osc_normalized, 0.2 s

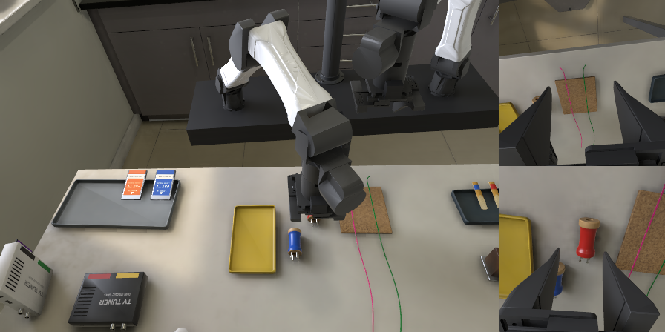R 428 -111 71, -5 -1 -100, 1 100 -1, 52. L 273 46 183, 5 0 -100, 7 100 1, 75. Camera 870 -182 671, -67 -8 -74, -1 100 -10

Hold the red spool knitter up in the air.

[0.005, 0.002, 0.004, 0.000, -0.007, -0.006, -0.39, 0.000, 0.000, 0.000, 0.000, 0.000, 0.000, -1.00]
